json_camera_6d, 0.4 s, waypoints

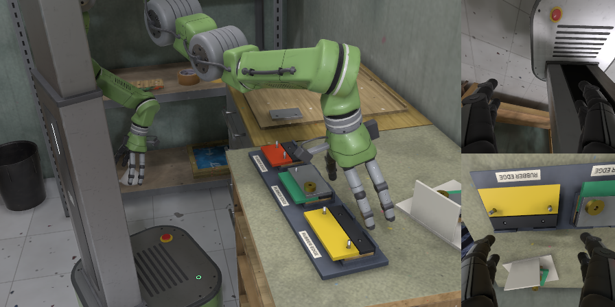R 229 71 883, 30 80 53, -22 -48 85, 126, tips 18 -77 145, 18 76 145, -18 77 145, -18 -76 145. L -364 65 1739, -31 91 27, 53 41 -74, 126, tips 18 74 147, 18 -74 147, -18 -74 147, -18 74 147. Base. Camera 1465, -5 -86 -50
{"right": {"position": [0.229, 0.071, 0.883], "rotation": [-0.929, 0.369, -0.037, -0.224, -0.479, 0.849], "gripper": 0.126, "thumb": [0.018, -0.077, 0.145], "index": [0.018, 0.076, 0.145], "middle": [-0.018, 0.077, 0.145], "ring": [-0.018, -0.076, 0.145]}, "left": {"position": [-0.364, 0.065, 1.739], "rotation": [0.787, 0.086, 0.611, 0.533, 0.405, -0.743], "gripper": 0.126, "thumb": [0.018, 0.074, 0.147], "index": [0.018, -0.074, 0.147], "middle": [-0.018, -0.074, 0.147], "ring": [-0.018, 0.074, 0.147]}, "base": [0.000, 0.000, 0.000]}

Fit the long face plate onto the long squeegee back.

{"right": {"position": [0.247, -0.010, 1.007], "rotation": [-0.959, 0.284, 0.022, -0.126, -0.491, 0.862], "gripper": 0.126, "thumb": [0.018, -0.078, 0.146], "index": [0.018, 0.077, 0.145], "middle": [-0.018, 0.077, 0.145], "ring": [-0.018, -0.077, 0.145]}, "left": {"position": [-0.364, 0.065, 1.739], "rotation": [0.787, 0.087, 0.611, 0.533, 0.405, -0.743], "gripper": 0.126, "thumb": [0.018, 0.074, 0.147], "index": [0.018, -0.074, 0.147], "middle": [-0.018, -0.074, 0.147], "ring": [-0.018, 0.074, 0.147]}, "base": [0.000, 0.000, 0.000]}
